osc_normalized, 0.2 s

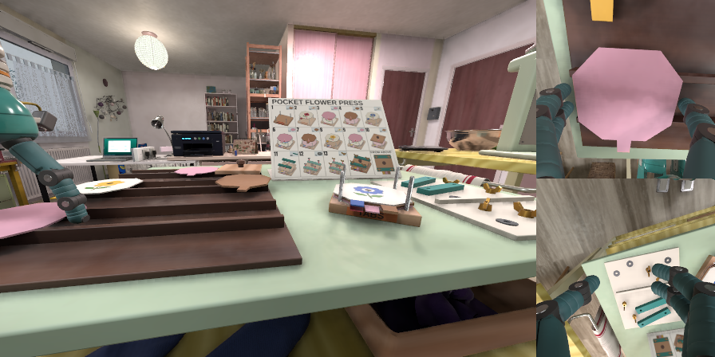R 404 -420 996, 0 0 -100, -1 100 0, 60, tips 0 -39 145, 12 38 146, -12 38 146. L 358 342 831, 0 0 -100, 22 -98 0, 124, tips 0 71 146, 12 -70 147, -12 -70 147. Base. Camera 184 9 925, 97 9 -23, 9 -100 0

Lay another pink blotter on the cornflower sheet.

[0.000, 0.000, 0.000, 0.000, 0.000, 0.000, 0.04, 0.000, 0.000, 0.000, 0.000, 0.000, 0.000, 0.000, 0.000, 0.000, 0.000, 0.000, 0.000, 0.000, 0.000, 0.000, -0.85, 0.000, -0.027, -0.001, 0.000, 0.021, -0.001, 0.000, 0.028, -0.001, 0.000, 0.000, 0.000]
